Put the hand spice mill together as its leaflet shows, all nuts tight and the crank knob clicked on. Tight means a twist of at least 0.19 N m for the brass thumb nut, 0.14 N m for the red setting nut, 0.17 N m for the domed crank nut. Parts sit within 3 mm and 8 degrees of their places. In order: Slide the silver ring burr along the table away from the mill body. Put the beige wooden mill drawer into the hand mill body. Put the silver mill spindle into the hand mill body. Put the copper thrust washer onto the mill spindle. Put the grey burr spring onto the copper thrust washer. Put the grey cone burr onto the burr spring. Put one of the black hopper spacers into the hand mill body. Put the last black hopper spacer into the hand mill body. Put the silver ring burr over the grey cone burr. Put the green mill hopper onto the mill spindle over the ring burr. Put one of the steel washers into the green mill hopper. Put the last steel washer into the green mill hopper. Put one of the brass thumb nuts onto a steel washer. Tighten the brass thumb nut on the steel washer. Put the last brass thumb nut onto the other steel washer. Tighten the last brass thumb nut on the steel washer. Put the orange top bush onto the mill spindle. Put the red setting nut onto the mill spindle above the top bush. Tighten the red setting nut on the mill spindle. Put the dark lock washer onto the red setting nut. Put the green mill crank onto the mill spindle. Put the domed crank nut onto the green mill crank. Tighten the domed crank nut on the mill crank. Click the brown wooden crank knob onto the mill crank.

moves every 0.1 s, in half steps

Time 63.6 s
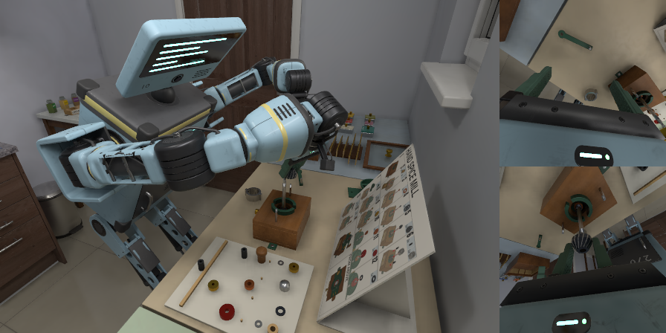C528 R522594419472588538419500441036e467560370 L537602484500600500510500401110e517552559

R484502523500500500500
R493510512
R497516503
R500524500
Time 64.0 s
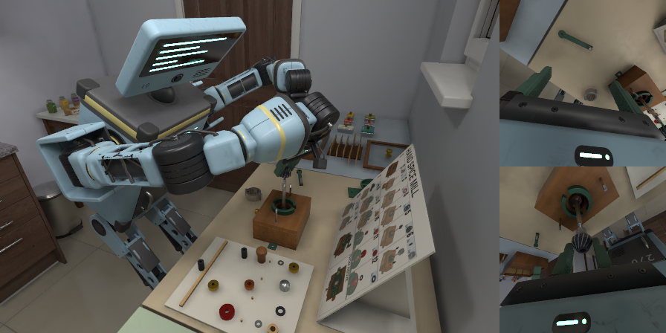C528 R520596422472588538419500441036e467561369 L537602484500600499510499401110e517552559

R501528498
R501536498
R500546500
R500562500
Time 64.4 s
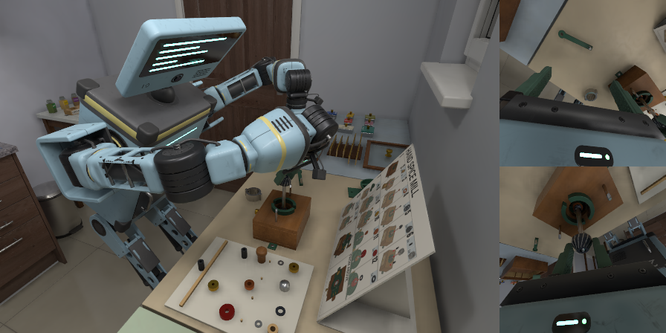C528 R520604422472588538419500441036e467565368 L537602484500600500510500401110e517552559

R498570499e502532491
R498562499e501526493
R500544500e500516497
R500526500
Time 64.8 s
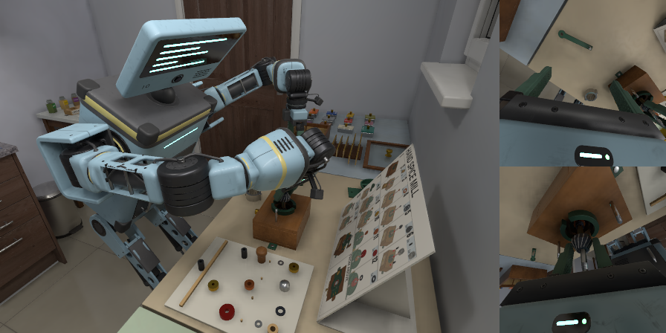C528 R520617422472588538419500441036e467571366 L537602484500600500510500401110e517552559

R500518500
R500512500
hold
hold
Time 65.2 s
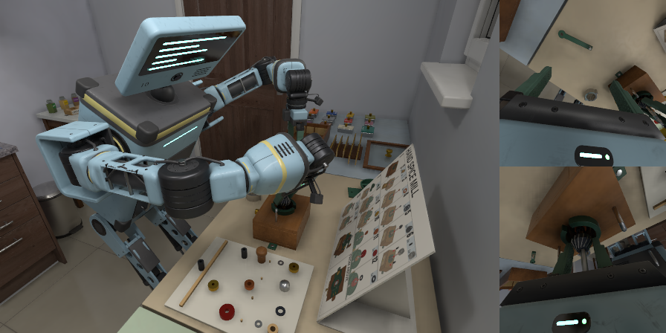C528 R520620422472588538419500441036e467572366 L537602484500600500510500400110e517551559

hold
R500506500
R500512500500500500510
R500510500500500500506
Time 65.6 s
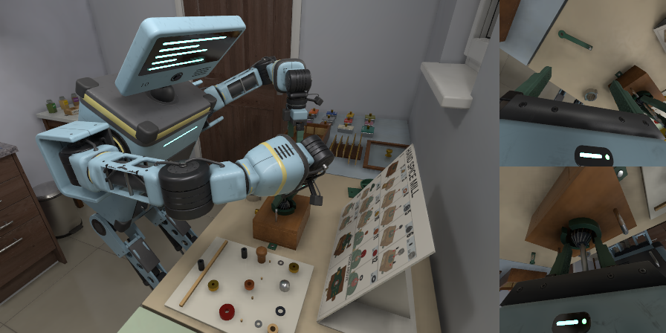C528 R520621422472588538419500441047e467573366 L537602484500600500510500401110e517551559

hold
hold
hold
hold
R501484498
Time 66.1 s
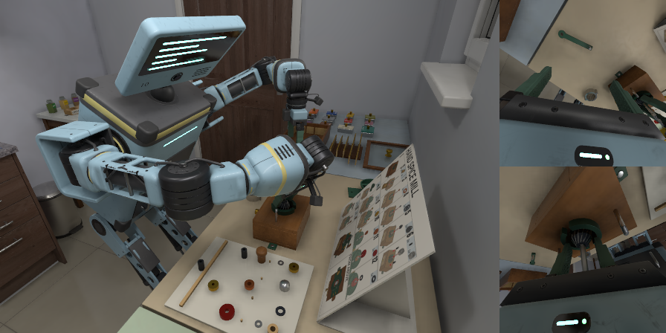C528 R520621422472588538419500441042e467573366 L537602484500600500510500401110e517551559

R505462494
R515434479
R522422466500498500489
R515434463497492497500
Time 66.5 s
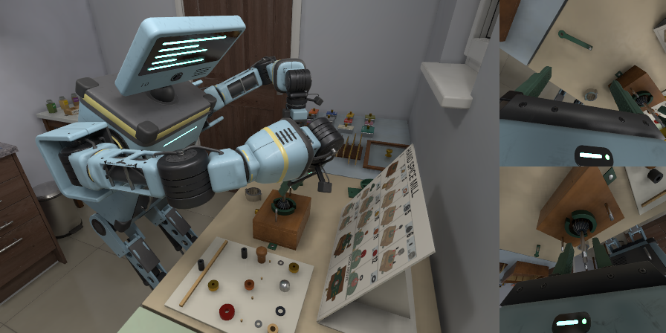C528 R524607416472588538420501440031e468568368 L537602484500600500510500401110e517551559

R496462461494482495500
R468498454488466490500e479480472 Le500502500
R443528446483450483500e463484447
R424546438482436475500
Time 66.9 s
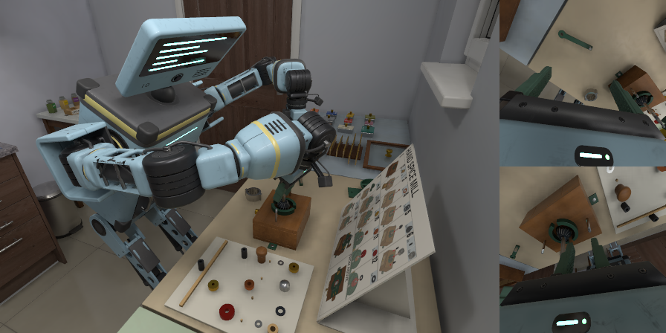C528 R515608406473594520441500420031e464563363 L537602484500600499510499400110e517552559

R418552433483428471500
R418554433487426469500
R421554436490426468500
R430548446496436471500
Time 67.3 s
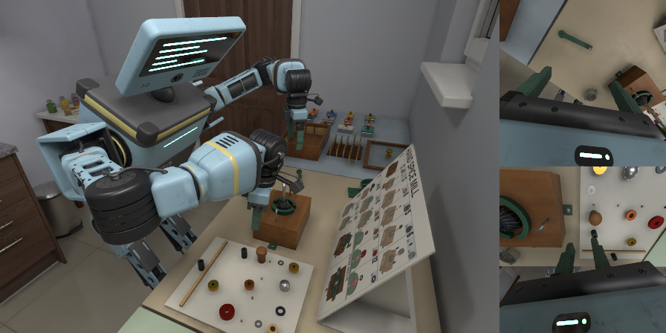C528 R498620392491600501490500400031e447566344 L537602484500600499510499401110e517552559

R443546459499448476500e421520441
R465542477499468486500
R486536491499486494500
R497522500
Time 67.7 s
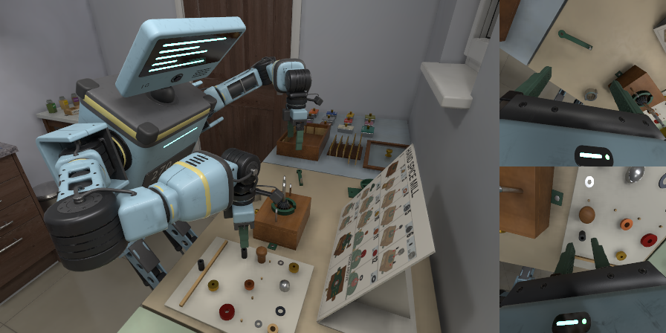C528 R492628388501600500511500401031e436570336 L537602484500600499510499401110e517552559

hold
hold
R500500500
hold
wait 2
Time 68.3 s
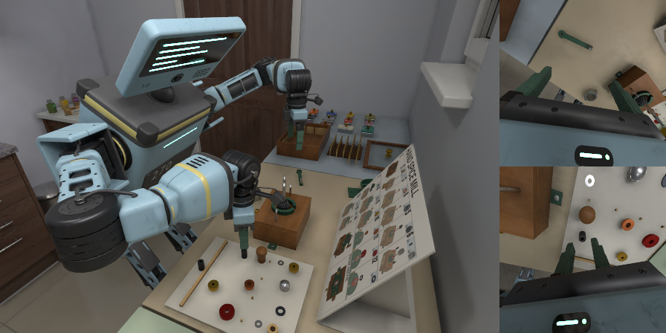C528 R492629388500600500510500401031e436571336 L537602484500600500510500401110e517552559

R500512500
R500524500
R500538500
R502542501
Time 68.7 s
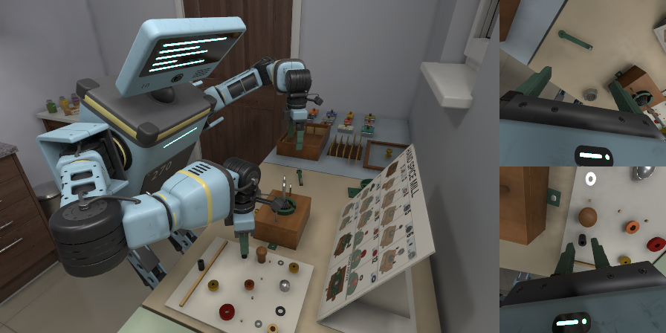C528 R492635388500600500510500401031e436573336 L537602484500600500510500400110e517552559

R500536500
R500524500
hold
hold
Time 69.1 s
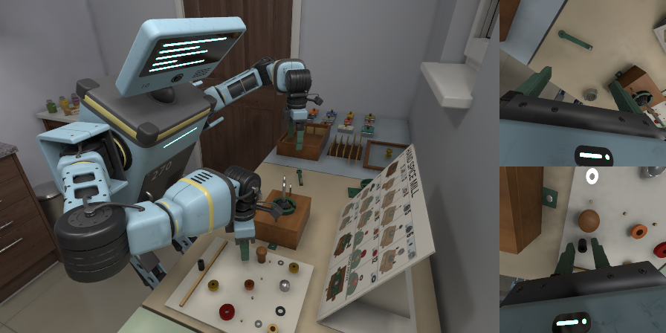C528 R492639388500600500510500401031e437576336 L537602484500600500510500400110e517552559

R500500500500500500469
hold
hold
hold
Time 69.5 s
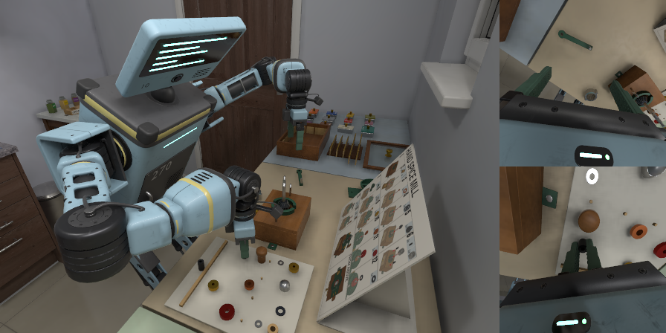C528 R492639388500600500510500401014e437576336 L537602484500600500510500401110e517552559

hold
hold
R500484500
R500464500
R500432500e497460503
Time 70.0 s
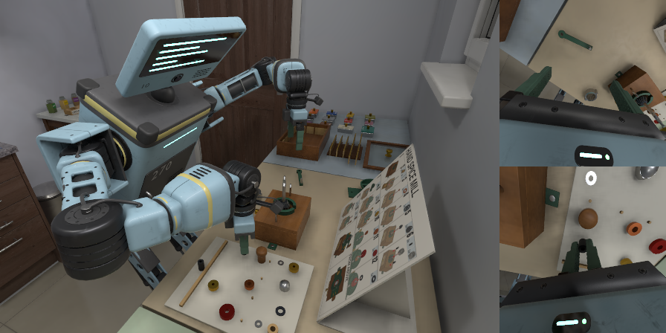C528 R492634388500600500510500401014e437575336 L537602484500600500510500401110e517552559

R500406500
R500390500
R500392500
R503386503e501442514
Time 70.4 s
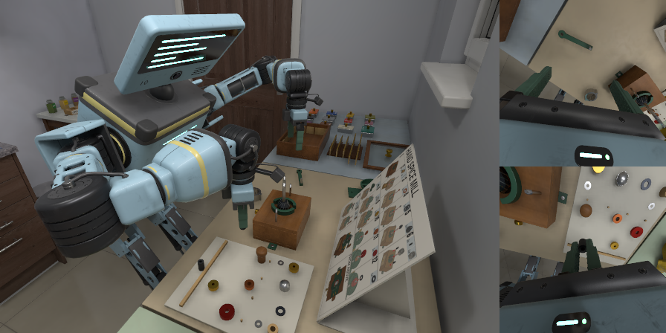C528 R492610388501600500510500401014e436564336 L537602484500600500510500400110e517551559

R508390509
R522402530500496500500
R541422554500492500500
R556456574499488502500
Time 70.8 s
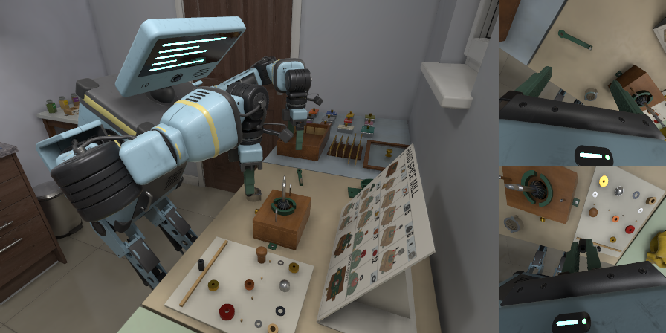C528 R498591396500600500514500401014e441553343 L537602484500600500510500401110e517552559

R566482587500486500500e574476573
R569498589500486500500
R569500592501486498500
R569502592501486498500
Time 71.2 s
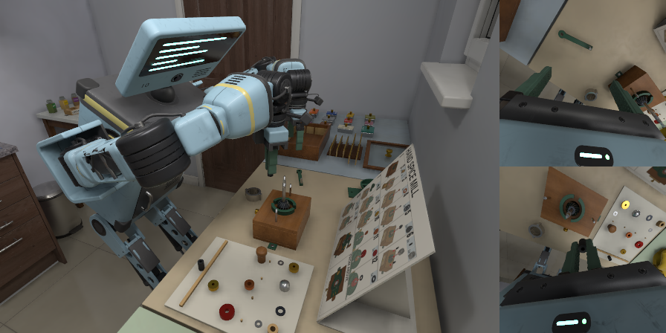C528 R513590415499600500525500403014e458550360 L537602484500600500510500401110e517552559

R571504591501484498500
R568518588500486500500e553506597
R559538579500488497500
R544564557500490497500
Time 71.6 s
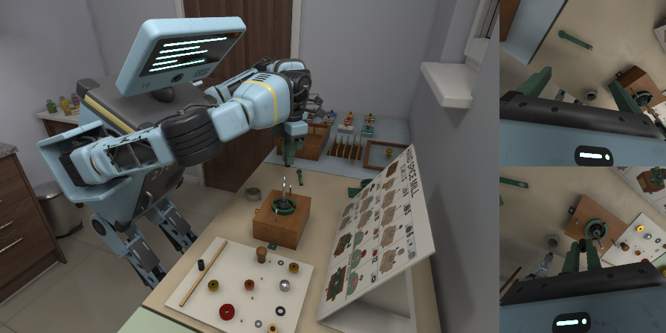C528 R526595433500600500534500406014e469552381 L537602484500600500510500401110e517552559

R528584533
R513574513
R503548503
R498524499
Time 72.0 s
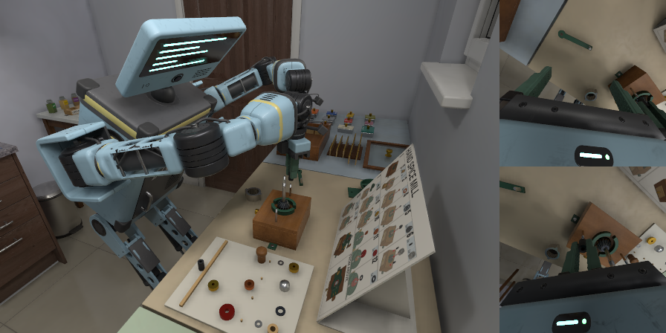C528 R529609436500600500535500406014e473560384 L537602484500600500510500400110e517552559

hold
hold
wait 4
R501508498
R501518498500498500500e500504497
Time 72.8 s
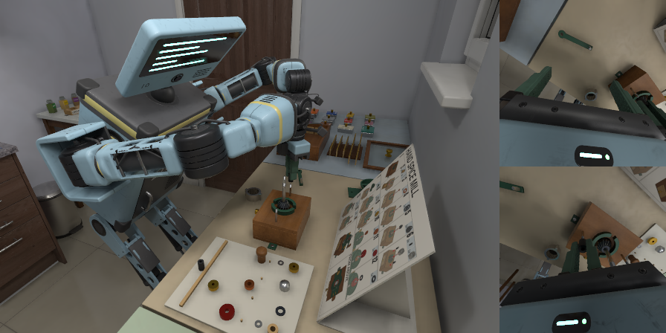C528 R529610436500600500535500406014e473561383 L537602484500600499510500401110e517552559

R500522500e498504496
R500520500
R500520500
R500518500
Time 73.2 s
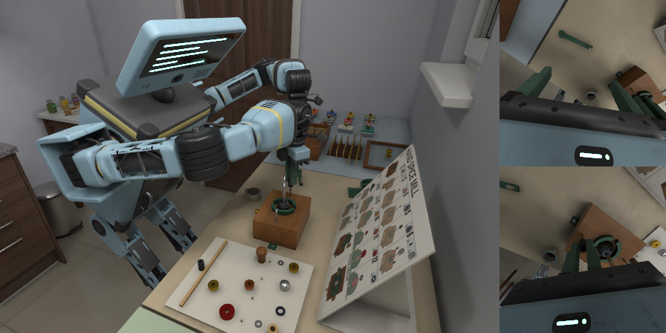C528 R529614436500600500536500407014e473563383 L537602484500600499510499401110e517552559

R500514500
hold
hold
hold
R500508500
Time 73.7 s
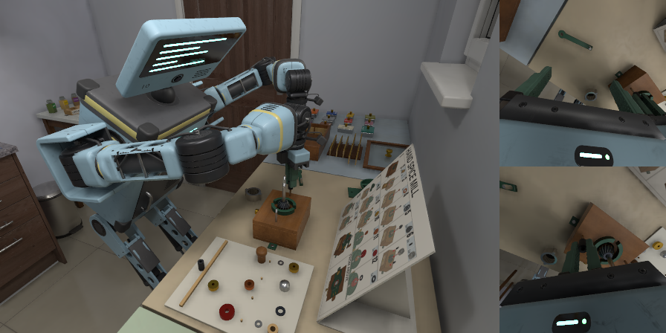C528 R529616436500600500536500407014e473564383 L537602484500600499510499401110e517552559

R500518500
R500528500
R500530500
R500526500
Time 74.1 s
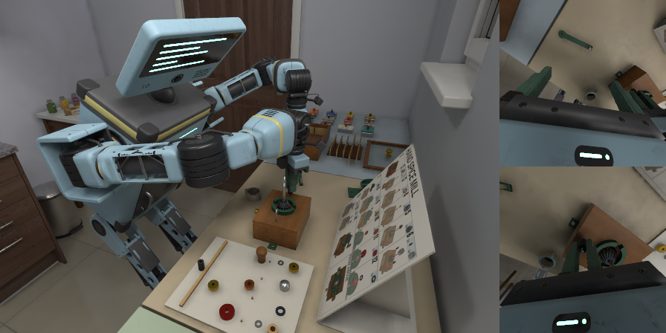C528 R529621436500600500536500407014e474566383 L537602484500600500510500401110e517552559

R500516500500500500511
R500508500
hold
hold
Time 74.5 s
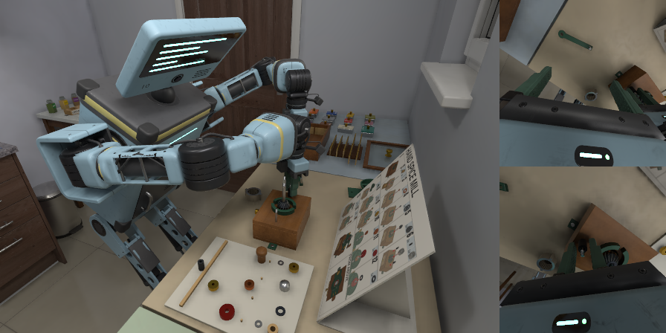C528 R529623436500600500536500407025e474568382 L537602484500600500510500400110e517552559

hold
hold
R500482500
R500458500
R500424500e492458504
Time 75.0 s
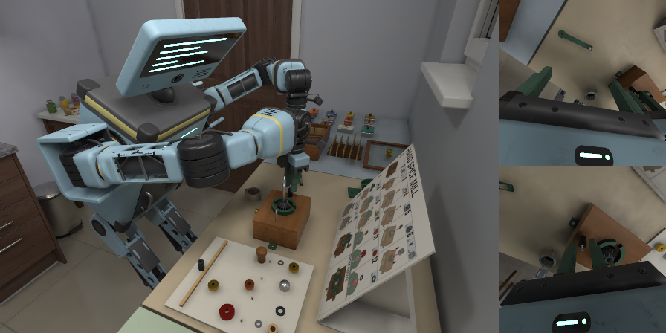C528 R529617435500600500536500407025e474566383 L537602484500600500510500401110e517552559

R497398497500504500506e489442507
R481390485500514500500e480440489
R464404468500526500500e472446467
R440436444500542500500e457456432
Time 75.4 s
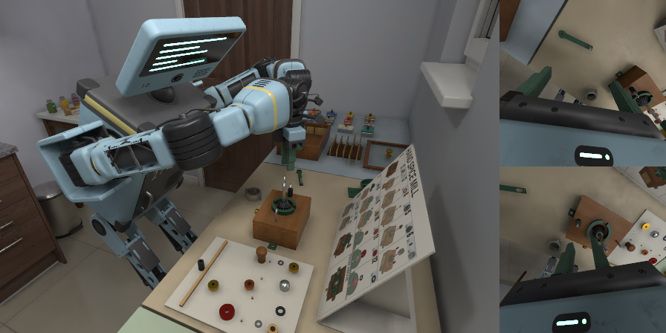C528 R523596431501600500523500403031e470554380 L537602484500600499510499401110e517552559

R420468427500556500500
R407492417500564503500
R407498417502566501500
R406502416500566500500e416488406
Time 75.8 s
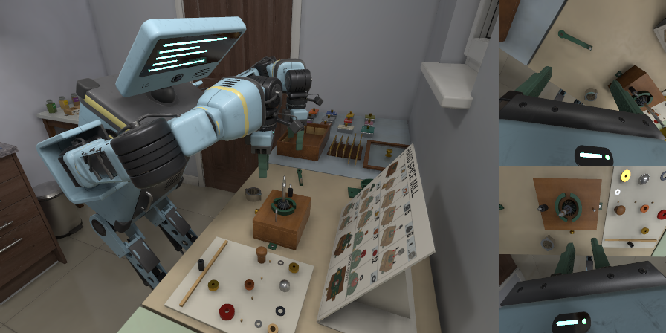C528 R504594414501600500477501403031e456550359 L537602484500600499510499401110e517552559

R407502417499566502500e412486418
R407500417500566503500e404492422
R406502416500566503500
R406502416500566503500
